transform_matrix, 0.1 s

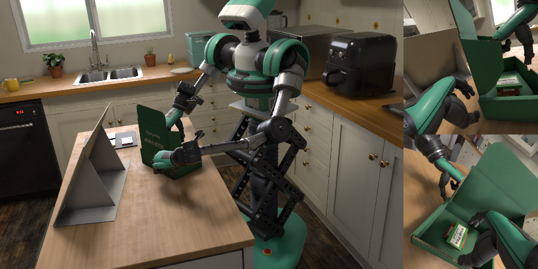R 470 8 951, 2 2 -100, 99 12 2, 76, tips 15 2 125, 24 92 126, 7 92 125, -10 40 63, -21 39 57. L 571 123 910, -15 -45 -88, -53 79 -31, 34, tips 15 -22 124, 23 -71 125, 7 -71 125, -10 -40 66, -21 -39 60. Base. Camera 1056 1147 1516, -49 -78 -39, -82 56 -8
right matrix: -0.120 0.993 0.018 0.470 0.993 0.120 0.015 0.008 0.013 0.019 -1.000 0.951; gripper: 0.076; thumb: 0.015 0.002 0.125; index: 0.024 0.092 0.126; middle: 0.007 0.092 0.125; ring: -0.010 0.040 0.063; little: -0.021 0.039 0.057
left matrix: -0.837 -0.525 -0.153 0.571 -0.414 0.792 -0.449 0.123 0.357 -0.313 -0.880 0.910; gripper: 0.034; thumb: 0.015 -0.022 0.124; index: 0.023 -0.071 0.125; middle: 0.007 -0.071 0.125; ring: -0.010 -0.040 0.066; little: -0.021 -0.039 0.060
base: 0.000 0.000 0.000

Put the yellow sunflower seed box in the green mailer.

right matrix: -0.053 0.999 0.013 0.441 0.999 0.052 0.013 -0.028 0.012 0.014 -1.000 0.966; gripper: 0.075; thumb: 0.015 0.001 0.125; ring: -0.010 0.040 0.065; little: -0.021 0.039 0.058
left matrix: -0.837 -0.525 -0.153 0.570 -0.415 0.792 -0.448 0.122 0.356 -0.312 -0.881 0.910; index: 0.024 -0.071 0.125
